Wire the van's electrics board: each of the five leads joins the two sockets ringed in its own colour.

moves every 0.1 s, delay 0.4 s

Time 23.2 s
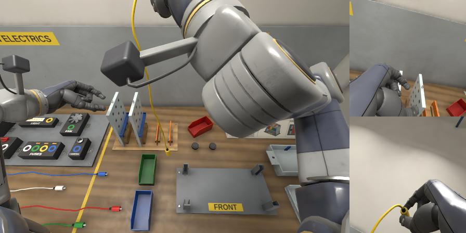C549 R491514328462535585494407536003t515536625i515561626m507545563r490543556l478541551e573553314 L444578332571567522531498405021t515479624i515428625m506456574r490460566l479461560e391610260 E500549

B484551499
B482556499
B481559499
B480562498
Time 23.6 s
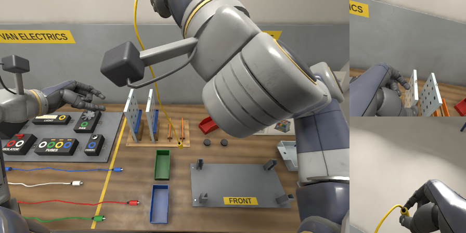C549 R491514328462535585494407535003t515536625i515561626m507545563r490543556l478541551e575553314 L444578332571566522531498405021t515479624i515428625m506456574r490460566l479461560e394610260 E500549

B480564498
B479566498
B479568499
B478568498
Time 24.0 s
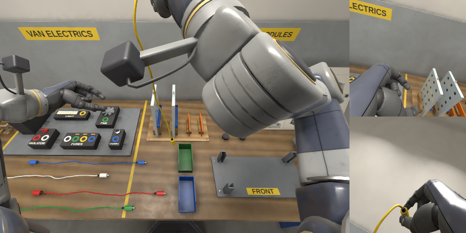C549 R491514328462535586494407535003t515536625i515561626m507545563r490543556l478541551e576553315 L444578332571566522531498405021t515479624i515428625m506456574r490460566l479461560e395610261 E500549

B478568498
B479567499
B480565499
B480562498
